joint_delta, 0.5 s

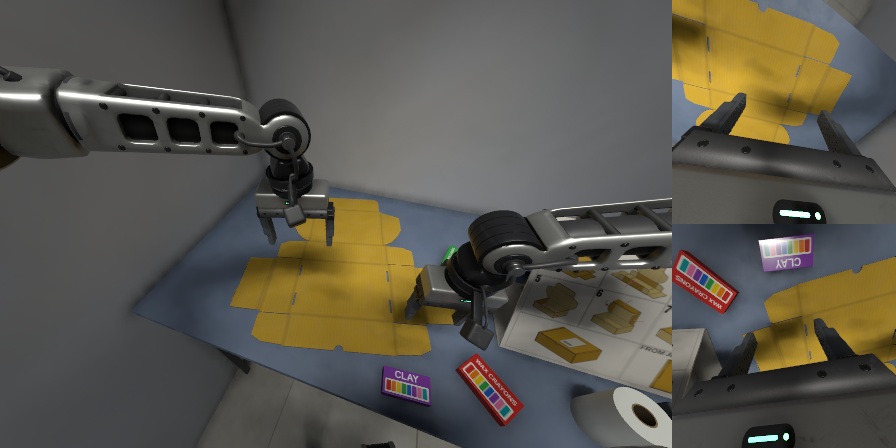R joints 96 63 -117 138 -105 69 -94, 285 -199 132, 1 8 -100, 17 98 9, 80. L joints 103 21 -105 99 -79 79 -110, 416 42 218, 0 0 -100, 11 99 0, 100. Torso joints 468. Base. Head -4 45. Camera 121 -6 544, 71 -5 -70, -7 -100 0

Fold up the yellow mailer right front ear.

R500499500500500500501500 L395411458394425431466500 B500500500
